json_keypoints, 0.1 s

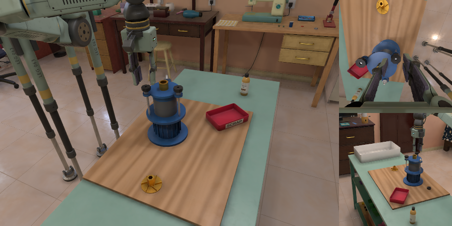R 612 -2 256, 0 0 -100, -91 -41 0, 37. Base. Camera 1096 -421 572, -56 59 -58, 76 65 -6
{"arm": {"points": [611.6, -1.5, 375.9, 637.9, 10.3, 255.9, 585.7, -13.3, 255.8]}, "base": [0.0, 0.0, 0.000]}

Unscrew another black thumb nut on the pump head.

{"arm": {"points": [611.5, -1.4, 372.0, 637.9, 10.4, 252.1, 585.7, -13.3, 252.0]}, "base": [0.0, -0.2, 0.000]}
